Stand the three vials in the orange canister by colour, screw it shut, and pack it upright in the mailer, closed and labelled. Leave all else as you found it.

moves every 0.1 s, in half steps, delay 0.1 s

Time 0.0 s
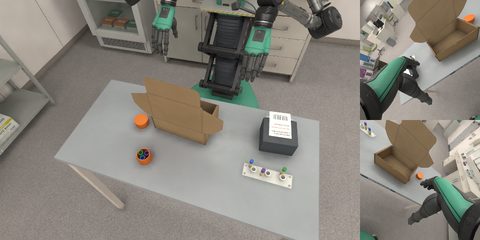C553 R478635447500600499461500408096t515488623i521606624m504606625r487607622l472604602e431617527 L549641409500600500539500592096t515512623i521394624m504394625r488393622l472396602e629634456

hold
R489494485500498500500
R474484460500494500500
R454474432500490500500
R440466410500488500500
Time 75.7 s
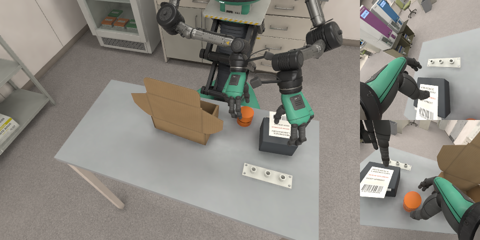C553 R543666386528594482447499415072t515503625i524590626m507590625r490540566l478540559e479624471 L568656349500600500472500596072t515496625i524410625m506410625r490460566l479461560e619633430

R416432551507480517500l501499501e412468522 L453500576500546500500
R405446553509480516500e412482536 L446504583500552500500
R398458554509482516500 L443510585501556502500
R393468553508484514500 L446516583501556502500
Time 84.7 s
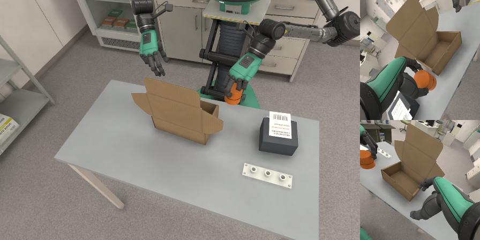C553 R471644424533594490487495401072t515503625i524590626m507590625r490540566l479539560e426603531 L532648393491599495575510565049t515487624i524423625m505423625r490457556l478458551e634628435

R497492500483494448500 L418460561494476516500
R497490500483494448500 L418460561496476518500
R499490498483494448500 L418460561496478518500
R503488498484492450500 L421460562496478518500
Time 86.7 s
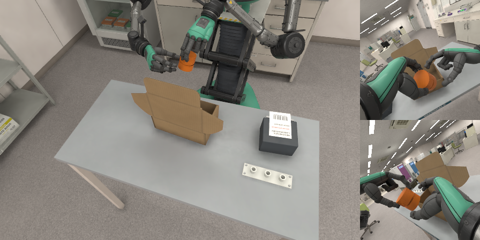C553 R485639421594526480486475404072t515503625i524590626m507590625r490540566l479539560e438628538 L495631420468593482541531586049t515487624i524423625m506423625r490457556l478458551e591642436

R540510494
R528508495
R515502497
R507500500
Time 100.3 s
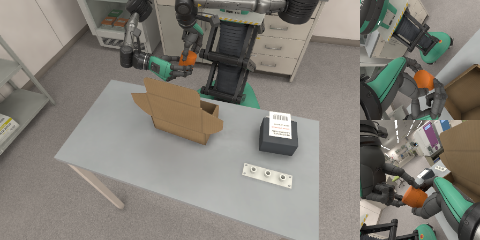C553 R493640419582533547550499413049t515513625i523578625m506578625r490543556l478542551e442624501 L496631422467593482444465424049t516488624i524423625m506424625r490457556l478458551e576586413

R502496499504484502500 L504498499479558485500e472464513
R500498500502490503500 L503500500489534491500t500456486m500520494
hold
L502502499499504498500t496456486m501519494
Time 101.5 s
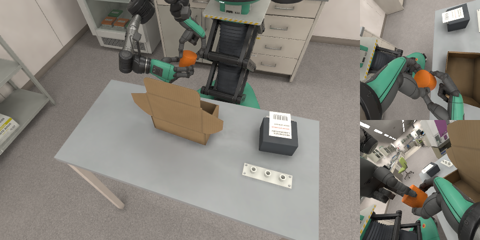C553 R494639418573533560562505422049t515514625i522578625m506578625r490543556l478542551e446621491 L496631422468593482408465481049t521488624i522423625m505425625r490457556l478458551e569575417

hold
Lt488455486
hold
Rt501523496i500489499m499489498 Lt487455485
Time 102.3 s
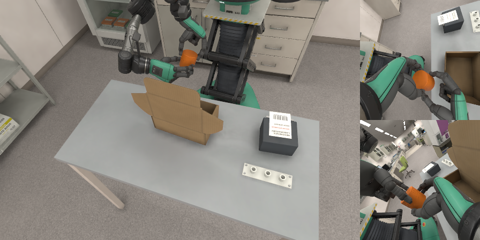C553 R493639419572533561563506423054t515510625i522578625m506578625r490543556l478542551e446620491 L496631421469593482407466486047t502485623i525424625m507421626r490457556l478458551e568574417

R501500502t500500499i500503500m500503500 Lt513461489i497520495m499525491
Rt500494499i500508500m500508500r500498503l500498503 Lt517461490m498526491
Rt500490499i501513500m500513500r500499503l500499503 Lt518460489m497525491
Rt500491500i501510500m500510500r500498506l501498506 Lt517459489
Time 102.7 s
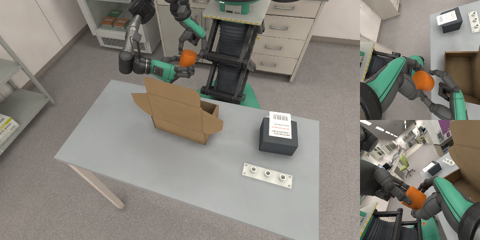C553 R493639419571533562564506424063t515506624i522584625m506584625r490542557l478541552e447620490 L496631421468593482407466487047t501485622i526425625m509421626r490457556l478458551e568574417

Rt500497500i501504500m500504500r500499504l500500504 Lt516458488i495520495
Rt500502500
Rr500500502l500500502 Lt512457487m499523493
Ri500499500r500500502
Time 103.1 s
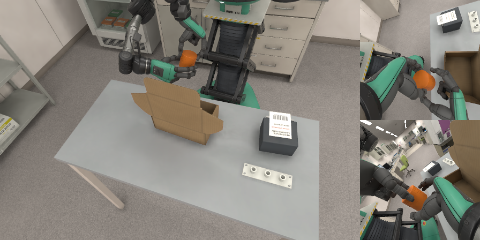C553 R493639419571533562564506424075t515501624i523591625m506591625r490541562l478540557e447620490 L496631421468593482407466487049t511487624i524424626m507423625r490457556l478458551e568574417

hold
Rr500500502l501500501
hold
R487494489
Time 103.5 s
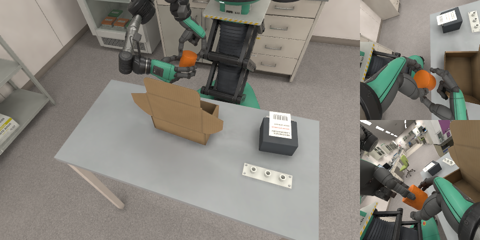C553 R493639419571533562564506424073t515502624i523591625m506591625r490541564l478540558e447620490 L496631421468593482407466487049t515488624i524424626m507423625r490457556l478458551e568574417

R466484470r500499501l500499501
R446470455497506507500
R434462456491518519500
R432460468483530532500 L503498500500484503500
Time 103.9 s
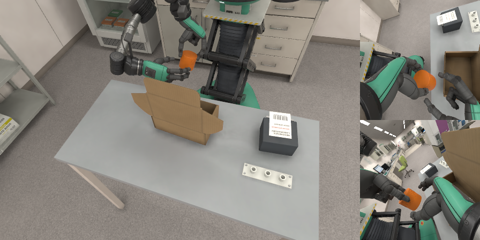C553 R486636413571536560562507422073t515502624i523591625m506591625r490540566l478539559e449616485 L496631421468593482407466487049t515488624i524424626m507423625r490457556l478458551e568574417

R437462481478538541500e434466565 L507498503499456506500
R444464491474542546500 L508498501499432508500
R449466495475546548500 L510498500497422510500e515502494
R451466493475546548500 L510498497497420510500e515498494
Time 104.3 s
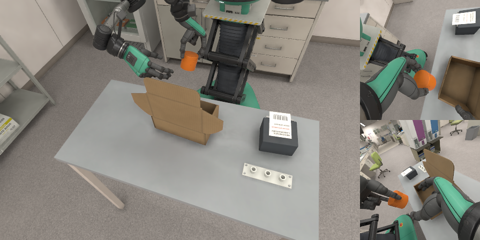C553 R473630408570563534537508408073t515502624i523591625m506591625r490540566l478539559e438609494 L497631421472592471418462458049t515488624i524424626m507423625r490457556l478458551e569575417

R453466492475544548500 L510498497497422510500e520496493
R453466492475544548500 L508500494498422511500e523504491
R453468492475544548500 L506504491499422513500e525506490
R453468492475544548500 L501506484502422513500e527506490
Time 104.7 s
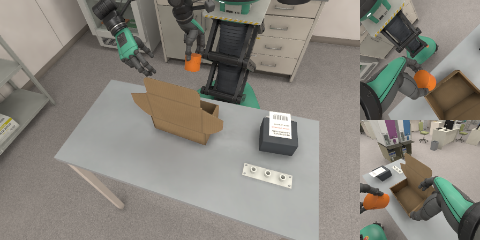C553 R463624405550587501505499400073t515502624i523591625m506591625r490540566l478539559e430602509 L500631419486590458454457422049t515488624i524424626m507423625r490457556l478458551e573575415

R454470491475544548500 L498508480502422513500
R453470490475544548500 L495510476503422515500
R452472488475544548500 L493512473503422515500
R452474488477544546500 L491514470504422516500e533510491
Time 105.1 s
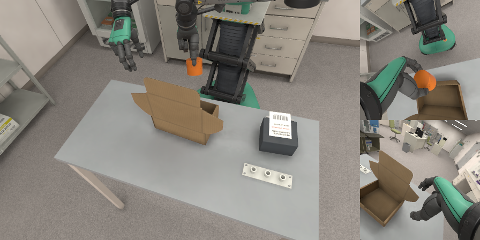C553 R452619402516596475478479405073t515502624i523591625m506591625r490540566l478539559e427596517 L499633415501590457505457410049t515488624i524424626m507424625r490457556l478458551e578577413

R455476488479542542500 L489516468506424515500e530504493
R467480492483532532500 L489518464507424517500
R482488496491516519500 L486518461507424517500
L485520459508424519500
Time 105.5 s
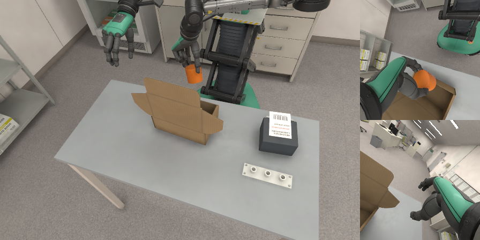C553 R443614400484591462464459417073t515502624i523591625m506591625r490540566l478539559e427596517 L497637408513593466555465424049t515488624i524424626m507424625r490457556l478458551e584579412

L484522457508424519500e526510496
L483524453510424520500e526510496
L482526451510424520500e522512496
L481530450512424521500e518514497
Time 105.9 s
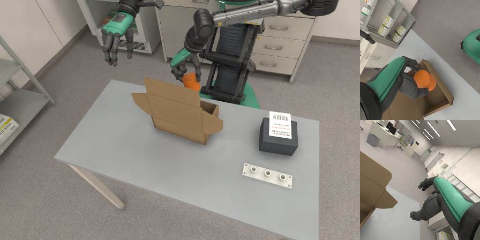C553 R443614400482591462464458417073t515502624i523591625m506591625r490540566l478539559e427596516 L494642400515597480590478462049t515488624i524424626m507424625r490457556l478458551e589581411

L480528448512426521500e512510499
L479530446514426522500e507512500
L477532445514426522500e500514500
L479542451512436521500e496516501
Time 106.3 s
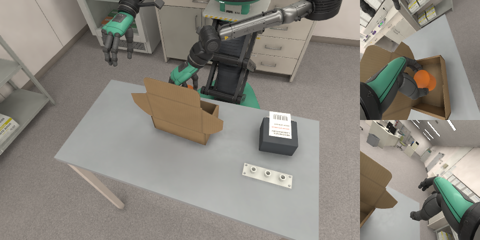C553 R443614399482591462464458417073t515502624i523591625m506591625r490540566l478539559e427596516 L489648390507600497599494511049t515488624i524424626m507424625r490457556l478458551e591584410

L483556463509452516500
L489552478504472509500
L494530492501488504500
hold
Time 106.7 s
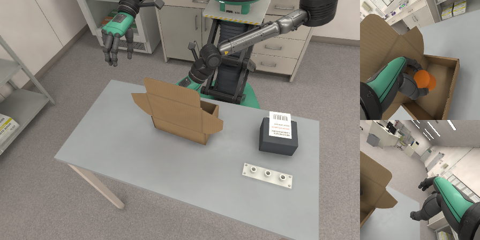C553 R443614399482591462464458417073t515502624i523591625m506591625r490540566l478539559e427596516 L486658383497600504592501539049t515488624i524424626m507424625r490457556l478458551e590589410

L501498502
hold
hold
hold
Rt500508500i500494500m500494500 L501520502500498500500
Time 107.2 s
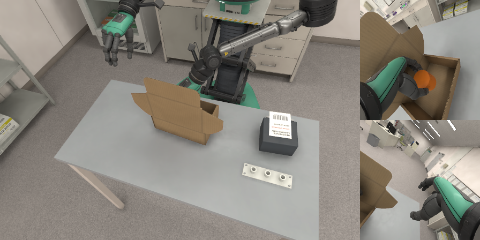C553 R443614399482591462464458417073t515502624i523591625m506591625r490540566l478539559e427596516 L486658383497600504592501540049t515488624i524424626m507424625r490457556l478458551e590589410

Rt500513500i500489500m500489500 L502540503
Rt500514500i500488500m500488500 L502556506499498498500
Rt500512500i500488500m500488500 L501554504
Rt501503500i500498500m500498500 L501550504499498498500
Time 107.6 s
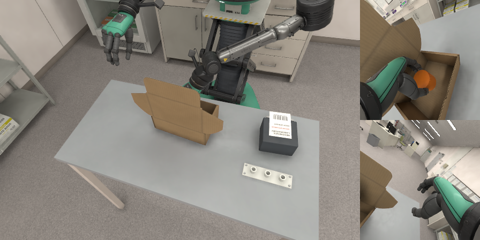C553 R443614399482591462464458417050t515515624i523580625m506580625r490540566l478539559e427596516 L486666384497600503591501541049t515488624i524424626m507424625r490457556l478458551e589592411

Rt501516498i500492499m500493498r500500498l501500498 L502540503e490512503
Rt500501500i500496500m500497500r500500501l501500500 L502528503
Rt500502500m500496500r500500501 L501518502
Rt501508498i500494499m500495499r500501500l500501500 L501510502
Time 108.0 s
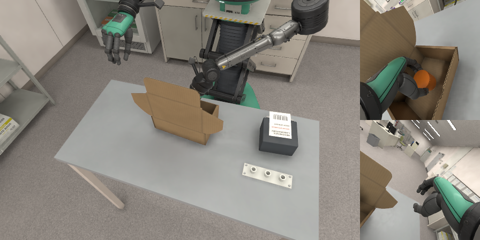C553 R443614399482591462464458417034t515524623i523572625m506573624r490540565l479539559e427596516 L486674384498600503591501541049t516488624i524424626m507424625r490457556l478458551e587595411

Rt500499501i501500500m500499501r499500500l500500501 L500504500
Rt500507499i500496499m500496499r500500499l500500499
Rt499494502i500503501m500502501r500500501l500500501
hold
Lt502476496i499511498m500511497
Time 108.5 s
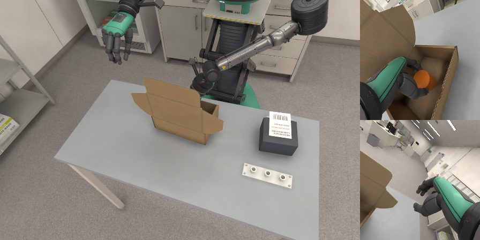C553 R443614400482591462464458417028t515527623i524569625m506570624r490540566l479539559e427596516 L486674384498600503591501541049t516488624i524424626m507424625r490457556l478458551e587596411

Lt500501500i500501500m500501500
Li500499500m500499500
Lt500501500i500498500m500498500
Lt500501500i499498500m500498500
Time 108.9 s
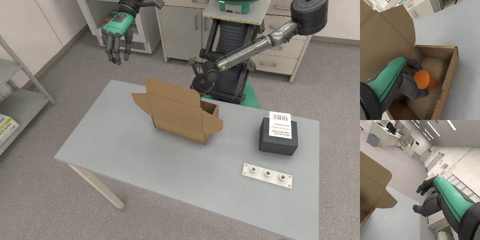C553 R443614400482591462464458417035t515522625i524572626m506572625r490541566l479539560e427596516 L486674384498600503591501541053t516491624i524422626m506423625r490457556l478458551e587596411

Lt500501500i500497500m500497500
Lt500505500i499492500m500492500r500500503l501502502
Lt500506500i500490500m500490500r500501504l500501503
Lt500504500i500493500m500493500r500502507l501502506
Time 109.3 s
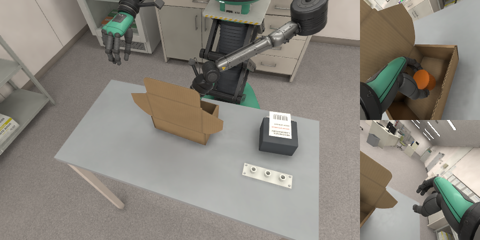C553 R443614399482591462464458417035t515522625i524572626m506572625r490541566l479539560e427596516 L486675384498600503591501541062t516493624i524417626m506417625r490458557l478459552e587596411

Lt500501500l500501503
Lt499499500r500500504l501502504
Lr500500502l500501503
R514494492 Lr500500502
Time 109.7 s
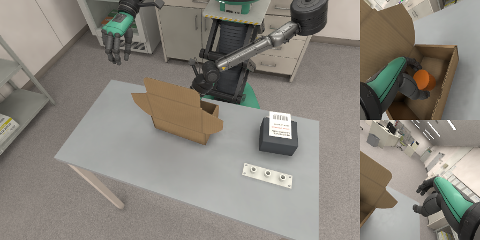C553 R443614400482591462464458417035t515522625i524572626m506572625r490541566l479539560e427596516 L486675384498600503591501541069t515496624i524412626m506412625r490459563l479461557e587596412

R535484477500502500500 Lt500499500l500500502
R560474460 L500482500r500500502
R576468445499502498500 L502452499
R586472438 L510426500504492505500
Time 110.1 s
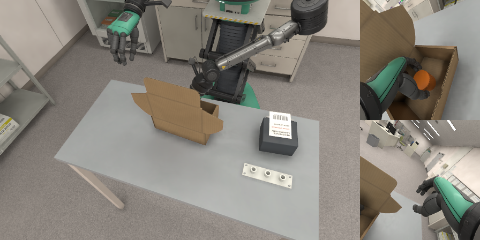C553 R450610394482591462463458417035t515522625i524572626m506572625r490541566l479539560e429596509 L486673385498600503591501541068t515495624i524412626m506412625r490459566l478461559e587596411

R588478434500502500500e547492404 L527420507512482513500
R589488431498502501500e554490407 L553432511524470522500
R586498431498502501500e558492413 L580452512531460529500e617488505
R576508438 L599466507536454533500e633498517
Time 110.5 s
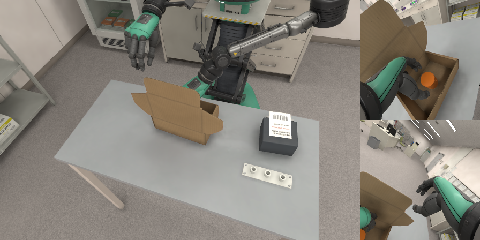C553 R468607380482591462462458418035t515522625i524572626m506572625r490541566l479539560e437595490 L493658386486598512584505554068t515495624i524412626m506412625r490459566l478461559e598590410

R560510450 L608476506537452535500e638508531
R538508468 L601484504537452535500
R518506487 L585496505536454536500
L562508504532460531500
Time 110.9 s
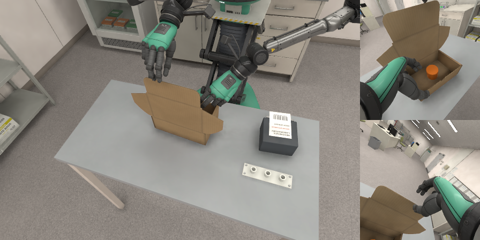C553 R478609371482591462462458418035t515522625i524572626m506572625r490541566l479539560e447595479 L512653387457587526560506580068t515495624i524412626m506412625r490459566l478461559e624591415

L542526504525468524500
L523530501516480516500
R497500500500502500500 L508520501
hold
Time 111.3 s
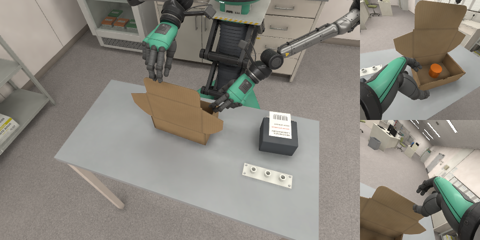C553 R478609371482591462462458418035t515522625i524572626m506572625r490541566l479539560e447595478 L519657387440574528543500590068t515495624i524412626m506412625r490459566l478461559e636597422

hold
L501500502
hold
L500500500e501516504
Le504530509
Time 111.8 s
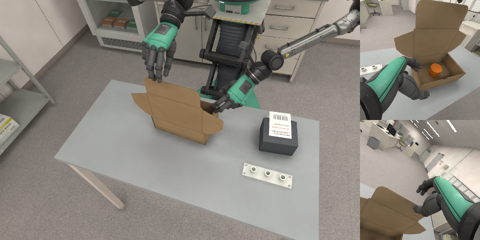C553 R478609371482591462461458418035t515522625i524572626m506572625r490541566l479539560e448595478 L519657387440574529543500590068t515495624i524412626m506412625r490459566l478461559e636598422

Le505540514
Le506542515
Le504544516
L498500501e503546518
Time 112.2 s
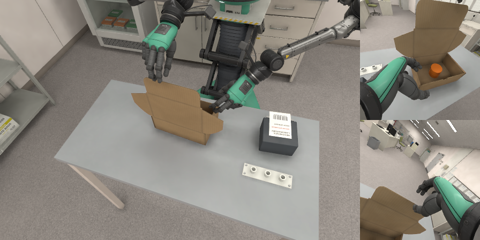C553 R478609371482591462461458418035t515522625i524572626m506572625r490541566l479539560e448595478 L519657387440574529543500590068t515495624i524412626m506412625r490459566l478461559e637604424

Le500548520
Le498548521
Le496550522
Le493554525
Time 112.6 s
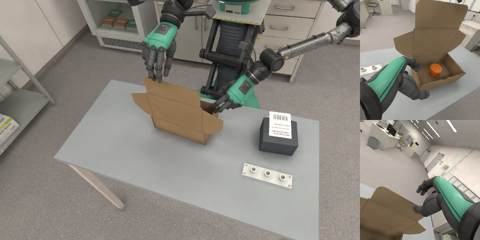C553 R478609371482591462461458418035t515522625i524572626m506572625r490541566l479539560e448595478 L519657387440574529543500590068t515495624i524412626m506412625r490459566l478461559e638614428

L498498501e488556528
Le485558531
L498498501e480562534
Le474566536
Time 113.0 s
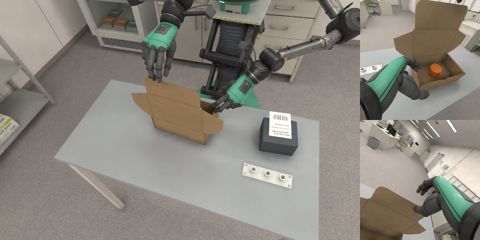C553 R478609371482591462461458418035t515522625i524572626m506572625r490541566l479539560e448594478 L519657387440574529543500590068t515495624i524412626m506412625r490459566l478461559e636624433

Le471558535
hold
hold
hold
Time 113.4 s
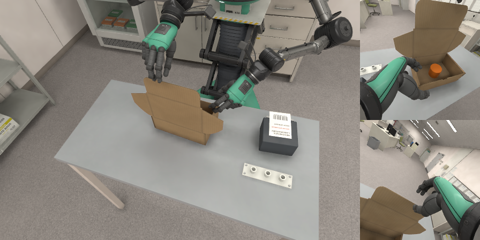C553 R478609371482591462461458418035t515522625i524572626m506572625r490541566l479539560e448594478 L519657387440574529542500591068t515495624i524412626m506412625r490459566l478461559e631635440

hold
R503512500t500504500i500497500m500498500 L500506500
R503524500499498498500t500507500i500494500m500495500 L500512500
R503534500 L500518500
R500532500t500506499i500494499m500495500 L500518500
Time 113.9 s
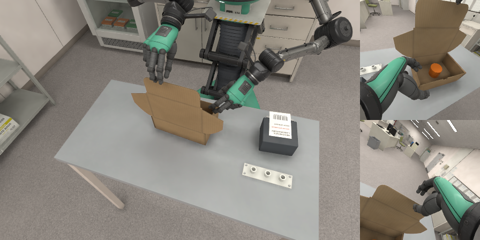C553 R479611371482591462461458418030t515525625i524569626m506571625r490541566l479539560e448596478 L519658387439574528542500591068t515495624i524412626m506412625r490459566l478461559e631635440

R501530502t500505500i500494500m500495500 L500518500
R500526503t500505500i500495500m500495500 L500516500
R501516502i500496500m500495500 L500514500
R500506500t500505500i500494500m500495500 L500512500
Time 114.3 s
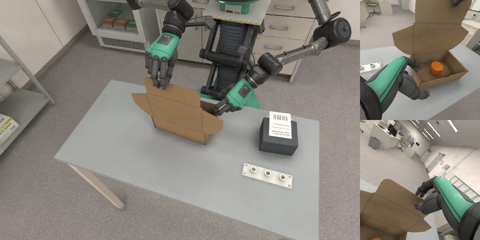C553 R479617371483591461461458418017t515531625i524562626m506564625r490541566l479539560e447599479 L519662387439574528542500591068t515495624i524412626m506412625r490459566l478461559e631636441

Rt500505500m500495500 L500510500
Rt500505500i500495500m500495500
Rt500505500i500494500m500495500 Lm498499500
Rt500506500i500494500m500495500
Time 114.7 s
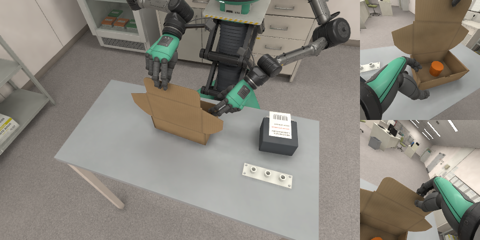C553 R479618371483591461461458418006t515537625i524556626m506558625r490541566l479539560e447599480 L519663387439574528542501591068t515495624i524412626m508412625r490459566l478461559e631637441

Rt500501500m500495500
R500502500497500502500i499499499m500495500 Lm497499501
R501504504483500510500t501512496i498493497m500497498r500500499l500500499
R503508510467500516500t502522492i497490496m499495496r500500497l500500497 Lm497499501
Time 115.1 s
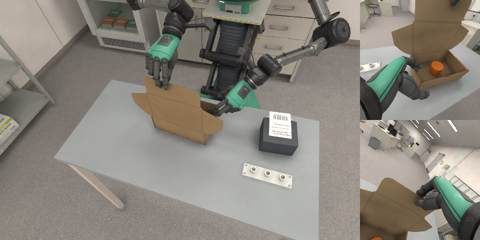C553 R479618371482590461461457418002t515537626i524554626m506554626r490541566l479539560e447600480 L519663387439574528543501590068t515495624i524412626m507412625r490459566l478461559e631637441

R505508514456500522500t503528488i497487495m499492494l501500497e483530527
R505510514450500523500t503526489m499490495r500500497e486532525
R504512512450500523500i496485494r500500497l501501498 Lm497499501
R504514512452500522500i496485494l500500498
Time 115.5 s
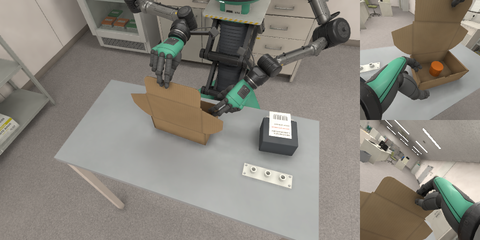C553 R480618373472574439468433433000t515540625i524555626m506554625r490540563l479539557e444605484 L519663387439574528543501590068t515495624i524412626m507412625r490459566l478461559e631637441

R506518515456500522500t502524490m499490494r500500497l500500498 Lm497499501
R507522517460500519500r500500497l500500498
R508526519466500517500e509528509
R507528517469500515500r500501497l500501498e509524506
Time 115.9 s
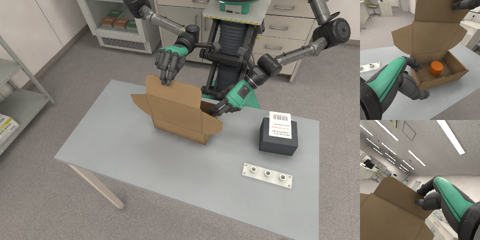C553 R481620376463548421479412457001t515540625i524557627m506555626r490540560l479540555e445613487 L519663387439574528543501590068t515495624i524412626m506412626r490459566l478461559e631637441

R505532514475500513500
R505536511478500511500 Lm497499500
R503538508483500510500m499489494r499501498l500501498
R502538506484500509500
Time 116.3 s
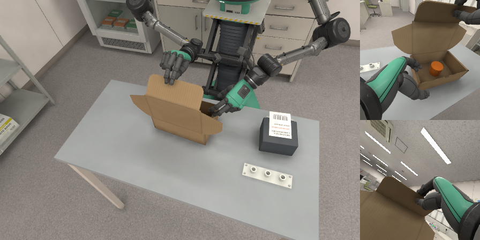C553 R483624379460530413486405473000t515541624i524554626m506555625r490541558l479541553e447617488 L519663387439574528543502590068t515495624i524412626m506412626r490459566l478461559e631637441

R502540506489500508500
R502542503492500506500
R501542502494500505500
R499540498
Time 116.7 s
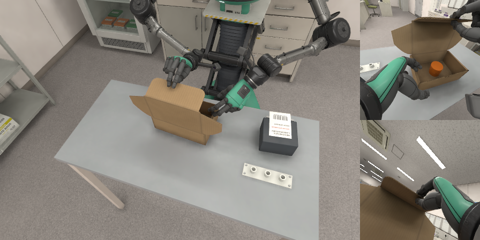C553 R483630381459520411492402482000t515541624i524554626m507554624r490542556l478542551e449621489 L519663387439574528543502590068t515495624i524412626m506412625r490459566l478461559e631637441

R498538494498500501500e513510493 Lm498499500
R497532492e511506492
R497526492
R497520492
